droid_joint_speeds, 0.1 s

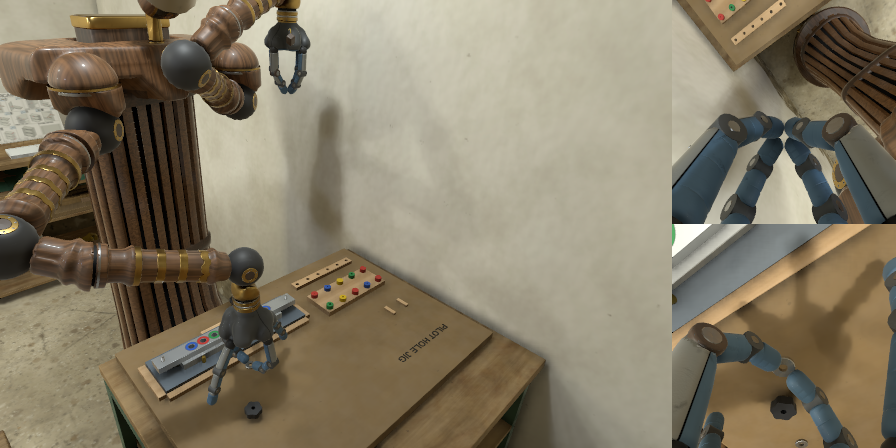R joints 54 82 -110 113 74 -75 61, 593 -248 74, 1 0 -100, 100 4 1, 16, tips 0 -18 162, 125 0 173, 0 18 162, -123 0 174. L joints -61 107 31 135 -148 -112 -6, 290 252 622, 0 0 -100, 0 -100 0, 10, tips 0 14 179, 14 0 178, 0 -15 179, -14 0 178. Torso joints 416. Base. Camera 1169 -782 867, -49 74 -46, 82 57 4

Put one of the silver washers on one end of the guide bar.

[0.40, 0.23, -0.08, 0.47, 0.11, 0.06, -0.57, 0.99, 0.000, 0.000, 0.000, -0.034, 0.000, 0.005, 0.000, 0.000, 0.000, 0.000, 0.000, 0.000, 0.00, -0.01, 0.02, 0.02, 0.01, 0.01, 0.00, 0.95, 0.000, 0.000, 0.000, 0.000, 0.000, 0.000, 0.000, 0.000, 0.000, 0.000, 0.000, 0.000, 0.008, 0.000, 0.000, 0.00]
